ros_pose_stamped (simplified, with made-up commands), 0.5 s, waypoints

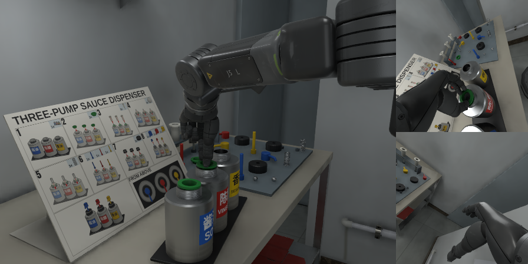R 629 -314 370, 0 0 -100, 83 56 0, 96, tips 15 -12 123, 21 106 124, 4 106 125, -13 107 122, -28 104 102. L 186 510 161, 1 0 -100, -94 34 -1, 22, tips 14 -29 124, 24 -68 126, 6 -64 124, -10 -42 57, -22 -42 52. Base. Camera -483 796 421, 89 -36 -27, -37 -93 0
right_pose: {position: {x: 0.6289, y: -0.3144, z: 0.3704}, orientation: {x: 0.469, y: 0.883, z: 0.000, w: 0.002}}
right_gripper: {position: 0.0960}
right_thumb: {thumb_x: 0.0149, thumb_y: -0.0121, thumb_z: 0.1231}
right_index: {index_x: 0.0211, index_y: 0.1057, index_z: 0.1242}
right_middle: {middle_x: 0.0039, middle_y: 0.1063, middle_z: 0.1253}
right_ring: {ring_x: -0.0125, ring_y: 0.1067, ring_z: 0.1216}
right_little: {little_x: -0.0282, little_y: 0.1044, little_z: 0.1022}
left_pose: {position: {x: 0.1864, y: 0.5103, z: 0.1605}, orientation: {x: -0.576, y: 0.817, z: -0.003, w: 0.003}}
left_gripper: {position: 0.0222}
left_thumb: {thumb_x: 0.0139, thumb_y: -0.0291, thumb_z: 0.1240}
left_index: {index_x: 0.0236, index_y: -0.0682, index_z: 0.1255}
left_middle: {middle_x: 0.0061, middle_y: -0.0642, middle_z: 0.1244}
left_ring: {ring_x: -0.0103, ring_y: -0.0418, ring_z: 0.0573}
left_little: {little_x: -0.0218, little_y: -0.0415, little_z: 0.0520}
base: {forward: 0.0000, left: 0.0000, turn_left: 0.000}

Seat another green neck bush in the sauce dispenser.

right_pose: {position: {x: 0.6288, y: -0.3150, z: 0.3704}, orientation: {x: 0.469, y: 0.883, z: 0.001, w: 0.001}}
right_thumb: {thumb_x: 0.0149, thumb_y: -0.0120, thumb_z: 0.1231}
left_pose: {position: {x: 0.1864, y: 0.5105, z: 0.1628}, orientation: {x: -0.577, y: 0.817, z: -0.002, w: 0.005}}
left_gripper: {position: 0.0081}
left_thumb: {thumb_x: 0.0152, thumb_y: -0.0342, thumb_z: 0.1232}
left_index: {index_x: 0.0234, index_y: -0.0646, index_z: 0.1248}
left_ring: {ring_x: -0.0096, ring_y: -0.0412, ring_z: 0.0580}
left_little: {little_x: -0.0211, little_y: -0.0407, little_z: 0.0524}
base: {forward: -0.0001, left: -0.0001, turn_left: 0.000}
